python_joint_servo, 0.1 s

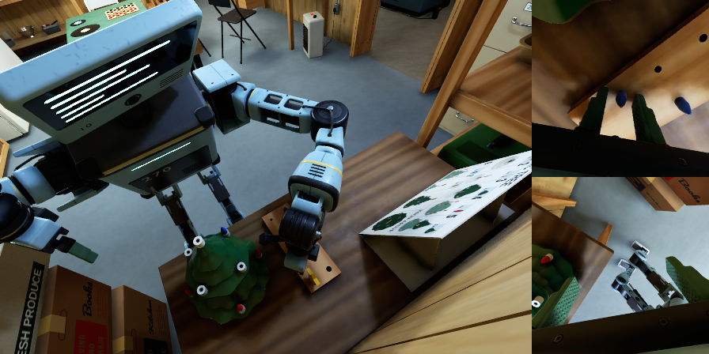R joints 156 60 -88 129 -54 104 -62, 333 -252 278, -1 -1 -100, -70 -71 1, 110. L joints 119 37 -93 93 89 -85 -86, 553 191 41, 0 0 -100, -62 79 0, 32. Torso joints 353. Base. Camera 746 67 727, -58 22 -78, 51 85 -13
right.servo_j([2.730, 1.052, -1.528, 2.254, -0.946, 1.818, -1.077])
right.gripper.move(0.110)
left.servo_j([2.079, 0.648, -1.631, 1.624, 1.545, -1.490, -1.497])
left.gripper.move(0.032)
torso.move(0.353)
base.move(0.000, 0.000, 0.000)

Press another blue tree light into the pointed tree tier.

left.servo_j([2.073, 0.646, -1.633, 1.625, 1.541, -1.485, -1.494])
